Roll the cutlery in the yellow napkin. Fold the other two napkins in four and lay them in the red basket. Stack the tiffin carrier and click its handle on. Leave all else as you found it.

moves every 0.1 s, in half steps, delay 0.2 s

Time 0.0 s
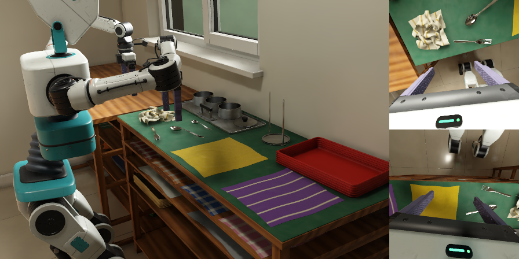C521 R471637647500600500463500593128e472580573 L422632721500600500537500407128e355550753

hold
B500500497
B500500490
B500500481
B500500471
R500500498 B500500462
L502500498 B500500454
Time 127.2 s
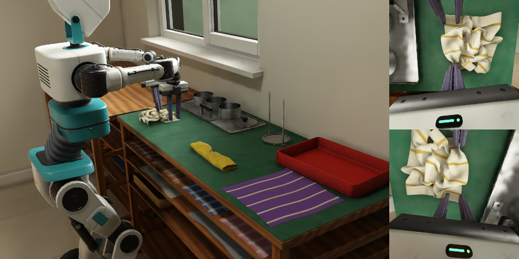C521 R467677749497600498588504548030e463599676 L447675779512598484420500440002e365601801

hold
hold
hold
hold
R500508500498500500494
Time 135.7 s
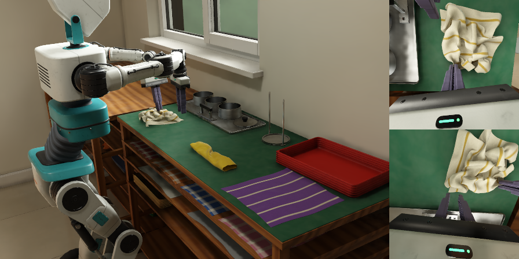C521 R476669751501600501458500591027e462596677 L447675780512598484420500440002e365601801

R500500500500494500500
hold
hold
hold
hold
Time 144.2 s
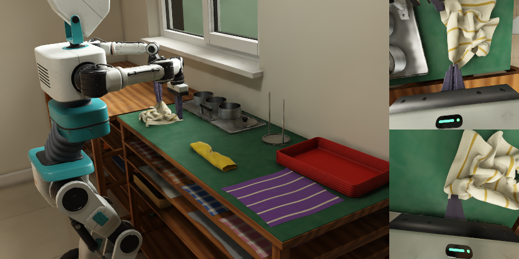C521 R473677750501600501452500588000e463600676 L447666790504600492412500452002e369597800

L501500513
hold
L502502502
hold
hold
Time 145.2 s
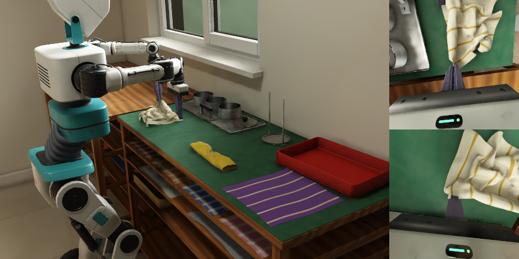C521 R473677750501600501452500588000e463600676 L446666794504600492412500452002e369597800

hold
hold
hold
R498500500
R497500497
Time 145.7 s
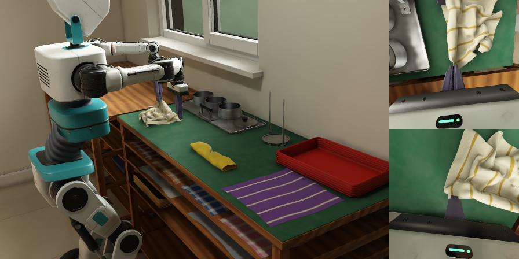C521 R473677750501600501452500588000e463600676 L447666794504600492412500452002e369597800

R493500494498502502500
R492496492
R485498493
R484498490
R480500489
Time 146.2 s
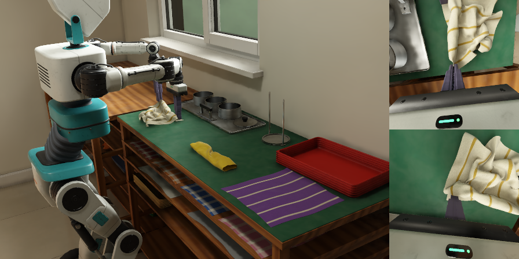C521 R471677749500600499452501588000e464600675 L447667794504600492412500452002e369597800

R480500489
R480500489
R480500489
R480500489
R482500490
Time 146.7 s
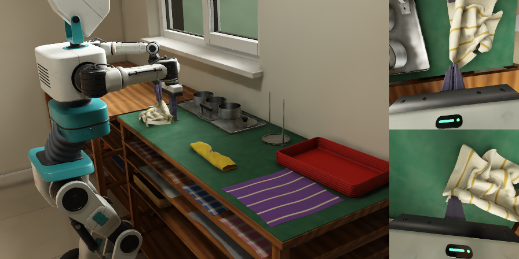C521 R466677746500600500452500588000e467599672 L447666794504600492412500452002e369597800

R482500490
R481500492
R483500492
R485500493
R489500495
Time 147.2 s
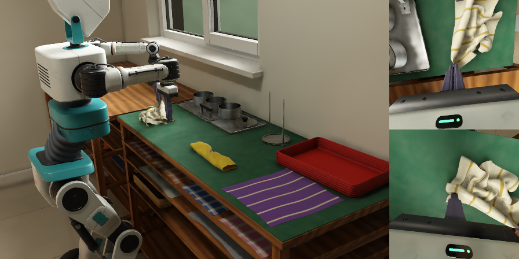C521 R460677743500600500452500588000e469598670 L447667794504600492412500452002e369597800

R493500496
hold
hold
hold
R505486503
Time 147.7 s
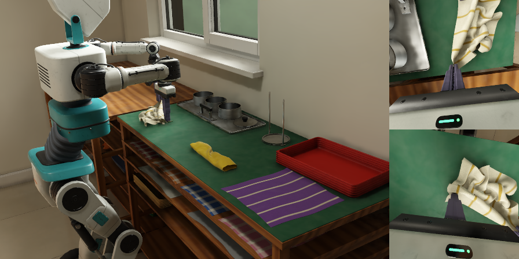C521 R458677742500600499452500588000e469598669 L447667794504600492412500452002e369597800

R511474505502500500500
R511474505502508500500
R508482500500518500510
R508484500500526500507
R508486502500528500508
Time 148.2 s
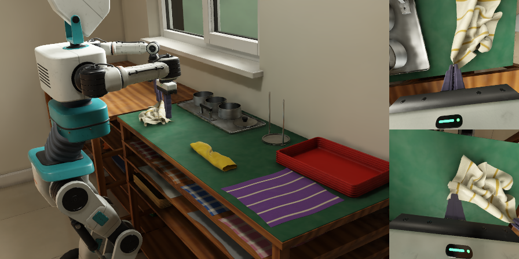C521 R460672743500600500456500590000e470596668 L447667794504600492412500452002e369597800

R506488501500528500500
R504490501500528500500
R504490499500528500505
R504492499500528500507
R504494499500528500500
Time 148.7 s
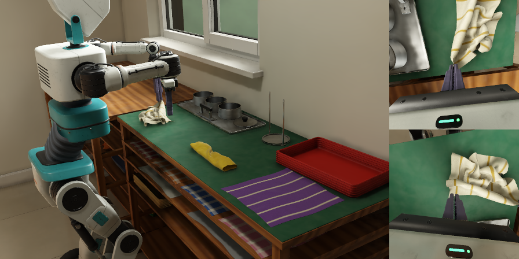C521 R462668743500600500482500598007e470594668 L447667794504600492412500452002e369597800

R504494499500528500500
R502496498500528500500
R500496500500528500504
R500498500500528500500
R500498500500528500500
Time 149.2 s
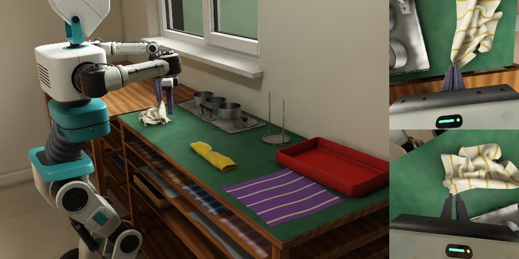C521 R463667743500600500509500600015e470593668 L447667794504600492412500452002e369597800

R502500498500528500500
R502500498500528500505
R500500500500528500500
R498500500500528500500
R498500500500528500500
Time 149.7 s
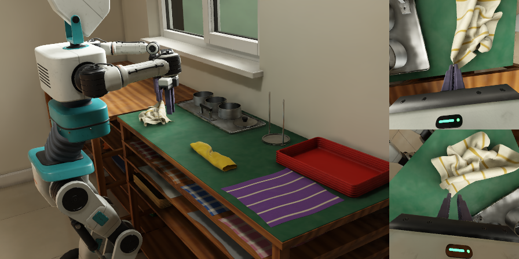C521 R463666742500600500536500593020e470593668 L447667794504600492412500452002e369597800

R500500498500528500504
R500500498500528500500
R498500498500528500503
R498502500500528500500
R498502500500528500500
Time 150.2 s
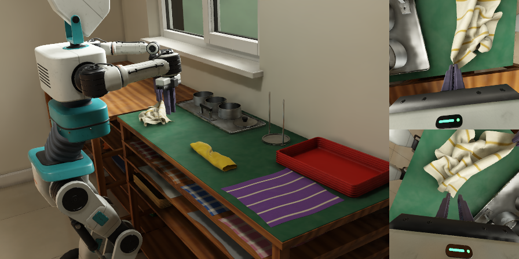C521 R463666742500600500560500580027e470593667 L447667794504600492412500452002e369597800

R498502498500528500500
R497500497500528500504
R498500498500528500500
R496502499500526500503
R496504499500526500500
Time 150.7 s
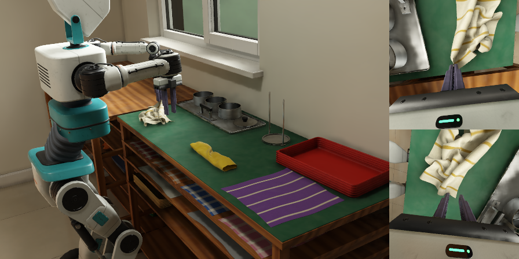C521 R462667742500600500579500561031e471592667 L447667794504600492412500452002e369597800

R497504497500528500500
R497502497500526500500
R497502497500520500500
R498502500500514500500
R498502500500510500503
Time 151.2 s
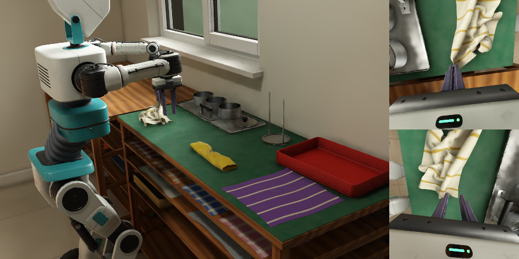C521 R462667741500600500592500539034e471592667 L447667794504600492412500452002e369597800

hold
hold
hold
R500500500500500500503
hold
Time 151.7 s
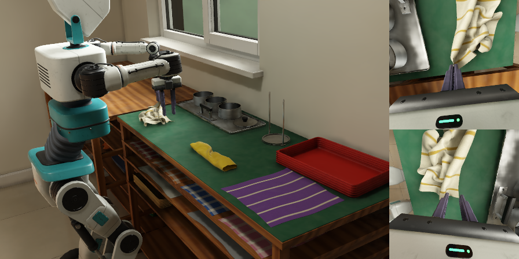C521 R461668741500600500594500534037e471593667 L447667794504600492412500452002e369597800

hold
R502506500500494500497
R502514500500486500495
R502516500500484500500
R502514502500486500500
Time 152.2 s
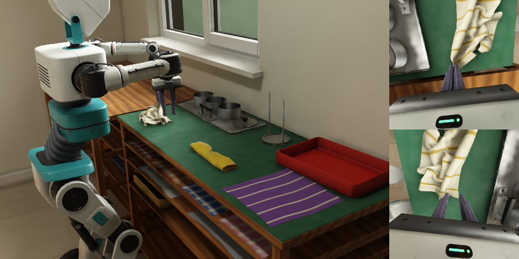C521 R461669741500600500593500537032e471593667 L447667794504600492412500452002e369597800

R500510500500492500500
R500504500
hold
hold
hold
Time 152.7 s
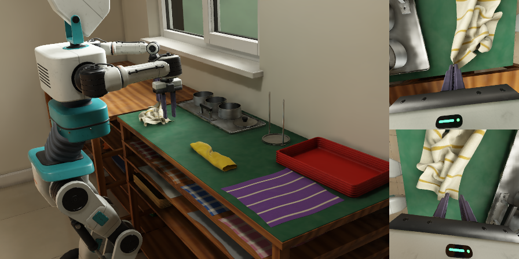C521 R462671741500600500590500544032e471595667 L447667794504600492412500452002e369597800

R498502500
R498506500
R498512500500498502500
R498514500
R497514497
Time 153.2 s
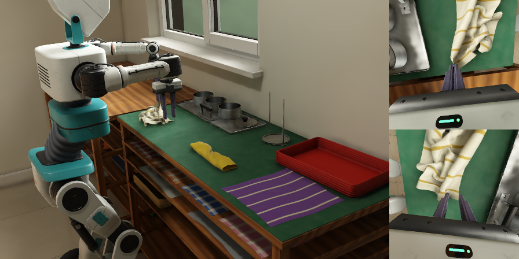C521 R461672741500600500589500545032e471595667 L447667794504600492412500452002e369597800

R495514497
R495512497
R494510499
R496506499
R497504497
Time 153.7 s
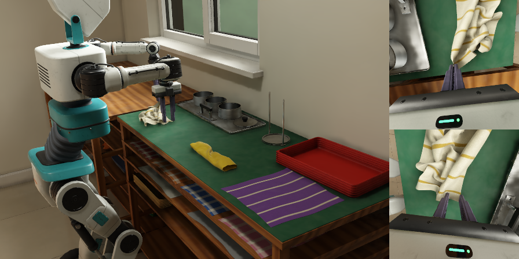C521 R460676740500600500589500545032e471597667 L447667794504600492412500452002e369597800

hold
hold
hold
R500502500
R498504500
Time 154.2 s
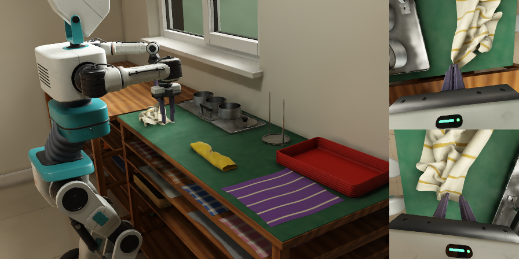C521 R460677740500600500589500545032e471597667 L447667794504600492412500452002e369597800

R496504499
R498504500
hold
R498506498
hold
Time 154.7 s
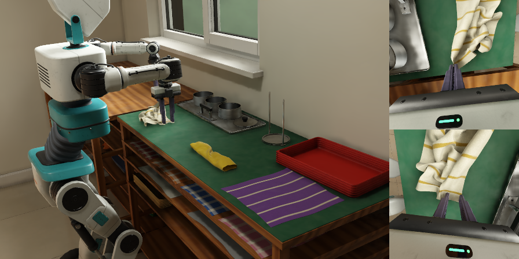C521 R459677740500600500589500545032e471598667 L447667794504600492412500452002e369597800

hold
hold
hold
R498506500500500500494
hold
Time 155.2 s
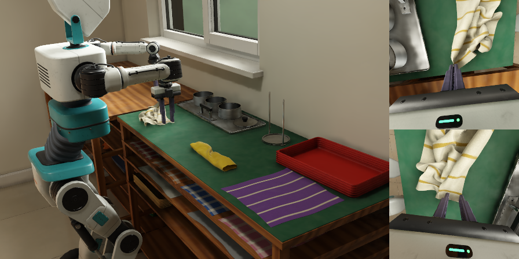C521 R459677740499600500589500545032e471598667 L447667794504600492412500452002e369597800

hold
hold
R502506500500500498496
hold
hold
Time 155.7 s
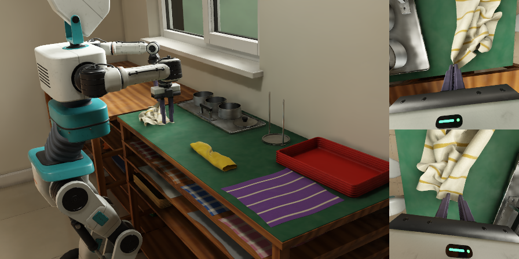C521 R459677740499600500589501545022e471598667 L447667794504600492412500452002e369597800

hold
R502506500500500500495
hold
hold
hold
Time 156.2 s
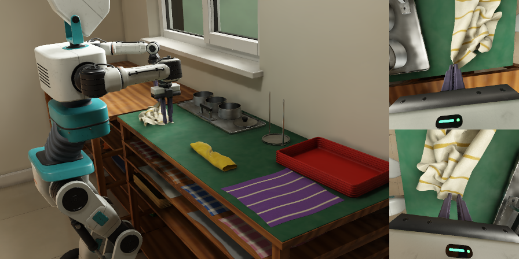C521 R459677740499600500589501545017e471598667 L447666794504600492412500452002e369597800

R502506500500500498495
hold
hold
hold
R502506500500500500496
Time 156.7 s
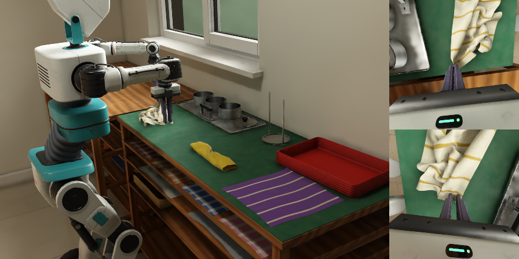C521 R459677740499600500589501545013e471598667 L447666794504600492412500452002e369597800

hold
hold
R502504498500500498500
R502506498500500498497
hold
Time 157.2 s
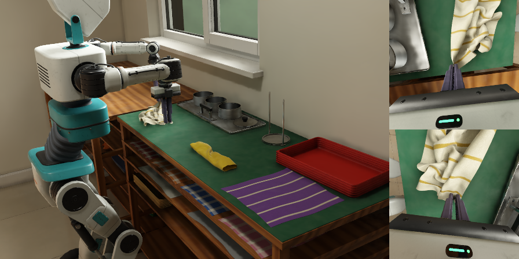C521 R459677740499600500589501545009e471598667 L447666794504600492412500452002e369597800

hold
hold
hold
hold
hold
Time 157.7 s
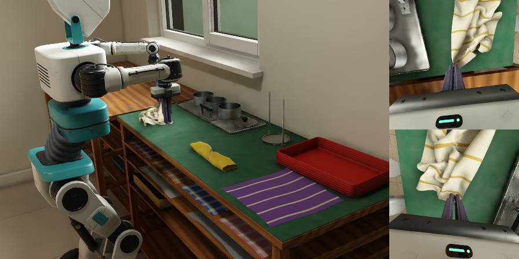C521 R459677740499600500589501545007e471598667 L447666794504600492412500452002e369597800

hold
hold
hold
R502508500
hold
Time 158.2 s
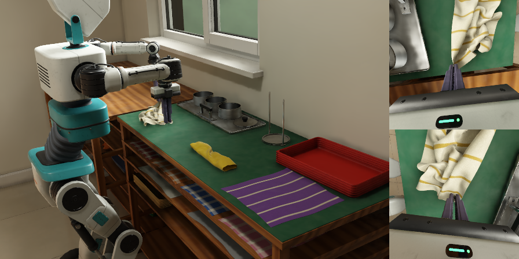C521 R459677740499600500589501545007e471598666 L447666794504600492412500452002e369597800

hold
R502506500
hold
hold
hold
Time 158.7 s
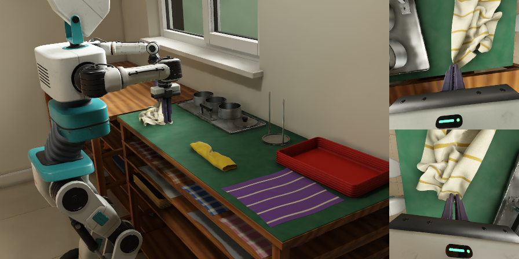C521 R459677740499600500589501545007e471598667 L447666794504600492412500452002e369597800

hold
hold
hold
hold
hold
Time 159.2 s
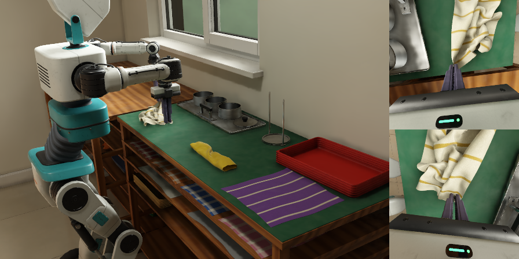C521 R459677740499600500589501545007e471598667 L447666794504600492412500452002e369597800

hold
hold
hold
hold
hold
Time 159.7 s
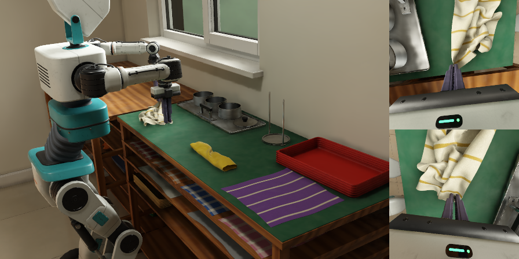C521 R459677740499600500589501545007e471598667 L447666794504600492412500452002e369597800

hold
hold
hold
hold
hold
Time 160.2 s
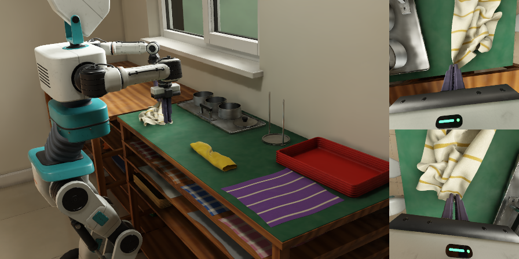C521 R459677740499600500589501545007e471598667 L447666794504600492412500452002e369597800

hold
hold
hold
hold
hold
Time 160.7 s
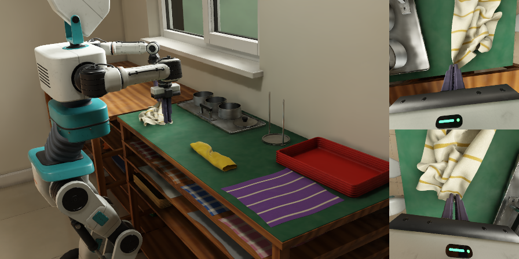C521 R459677740499600500589501545007e471598667 L447666794504600492412500452002e369597800

hold
hold
hold
hold
hold
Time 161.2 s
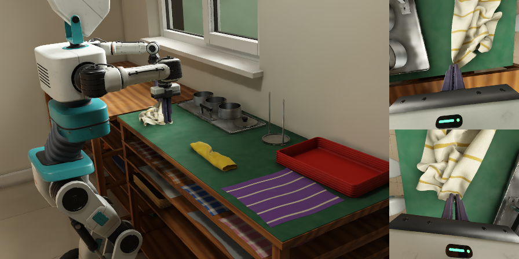C521 R459677740499600500589501545007e471598667 L447666794504600492412500452002e369597800

hold
hold
hold
hold
hold
